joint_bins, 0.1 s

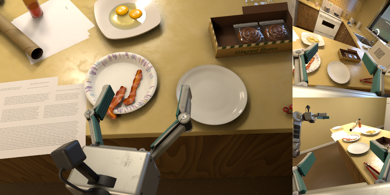R joints 33 31 -33 142 -132 60 -14, 404 22 272, 27 96 -11, 96 -28 0, 144. L joints -10 45 64 130 -116 85 -20, 447 542 330, 95 -26 -17, -21 -94 26, 122. Torso joints 323. Camera 218 521 716, 49 4 -87, -1 -100 -6

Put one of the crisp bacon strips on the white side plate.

128 128 128 128 128 128 128 255 128 131 117 120 126 122 121 145 128
